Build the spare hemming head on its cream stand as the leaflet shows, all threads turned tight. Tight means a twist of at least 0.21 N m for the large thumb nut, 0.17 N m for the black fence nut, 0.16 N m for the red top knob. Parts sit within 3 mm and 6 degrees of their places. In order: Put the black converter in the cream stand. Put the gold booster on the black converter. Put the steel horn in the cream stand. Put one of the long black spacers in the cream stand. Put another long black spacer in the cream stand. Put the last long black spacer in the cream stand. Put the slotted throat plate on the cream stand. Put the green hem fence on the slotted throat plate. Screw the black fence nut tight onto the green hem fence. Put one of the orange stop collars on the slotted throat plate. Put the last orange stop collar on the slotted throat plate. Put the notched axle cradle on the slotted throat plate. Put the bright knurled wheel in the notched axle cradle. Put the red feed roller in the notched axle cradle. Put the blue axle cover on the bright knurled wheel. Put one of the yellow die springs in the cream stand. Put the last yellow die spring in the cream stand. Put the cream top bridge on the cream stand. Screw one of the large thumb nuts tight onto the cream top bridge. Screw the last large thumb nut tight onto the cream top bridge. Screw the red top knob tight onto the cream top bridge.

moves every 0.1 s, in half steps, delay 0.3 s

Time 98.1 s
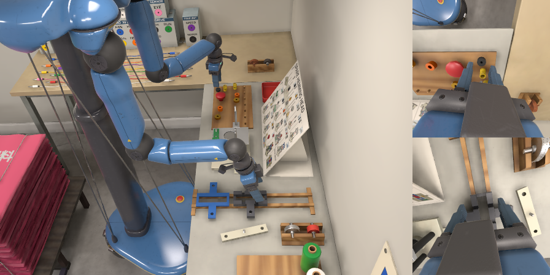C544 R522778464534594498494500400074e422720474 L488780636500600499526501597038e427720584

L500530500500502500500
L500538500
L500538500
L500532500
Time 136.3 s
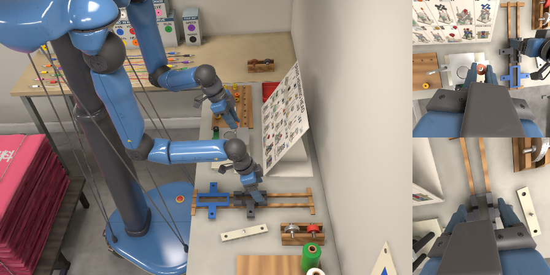C544 R522778464534594498494500400074e422720474 L504740513540591487469500405021e432720575

L500526500
L500528500
L500530500
L500544500
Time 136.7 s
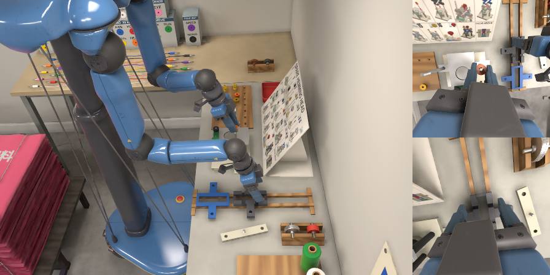C544 R522778464534594498494500400074e422720474 L504745513540591487469500405021e430720576

L500556500
L500560500
L500558500
L498546500
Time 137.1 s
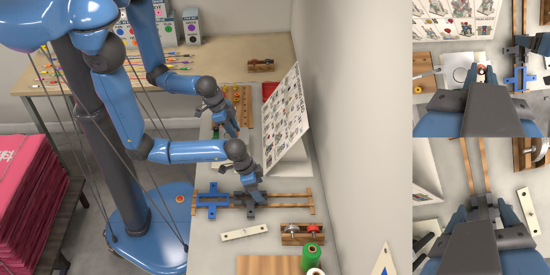C544 R522778464534594498494500400074e422720474 L504755513540591487469500405021e428720578

L498530502
hold
L500502500
hold
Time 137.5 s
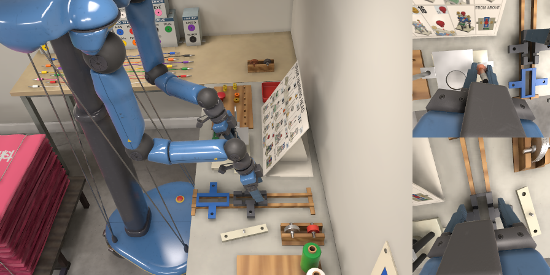C544 R522778464534594498494500400074e422720474 L504765513540591487469500405022e427720579

hold
L500500500500502500517
hold
L500500500500500500500
hold
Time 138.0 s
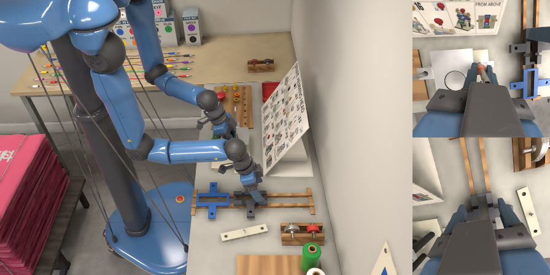C544 R522778464534594498494500400074e422720474 L504767513540591487469500405021e427720580

L500500500
hold
L496488502
L490466502
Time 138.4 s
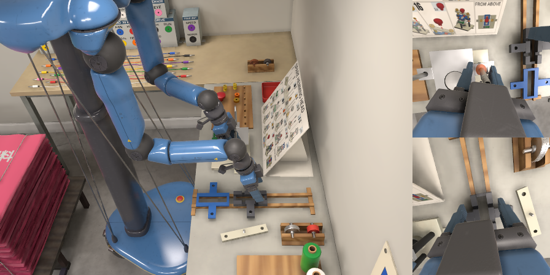C544 R522778464534594498494500400074e422720474 L504767513540591487468500405038e427720580

L488442503500502500500
L494424502500504500500
L496412506500506500500
L495404518500510500500
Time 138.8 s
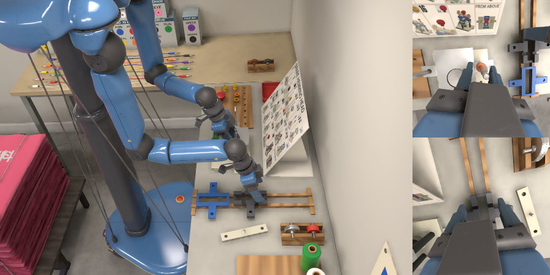C544 R522778464534594498494500400074e422720474 L503762514540591487468500405038e427720580

L492414540500514500500
L485436567500516502500
L480464587502518502500
L478490599502520500500
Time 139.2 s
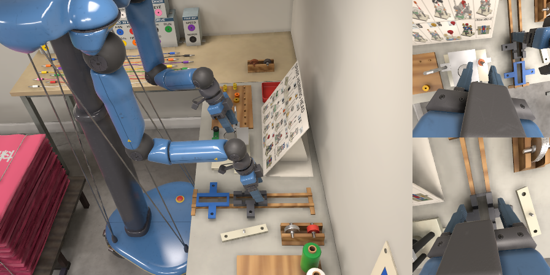C544 R522778463534594498494500400074e422720474 L502742517539590483462500408038e428720579

L476510601500520500500
L474518601500518500500
L478522601500518500500
L482526601500518500500
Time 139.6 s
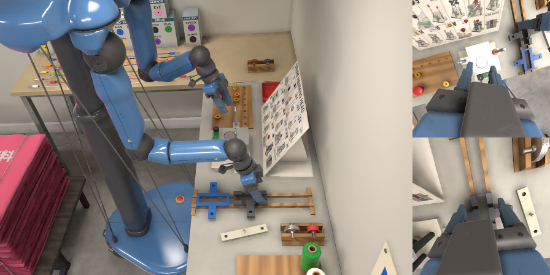C544 R522778464534594498494500400074e422720474 L497736536536591478449500414038e419720586

L490530599502518498500
L498536598502518498500
L506542596502518500500
L514546593502518502500
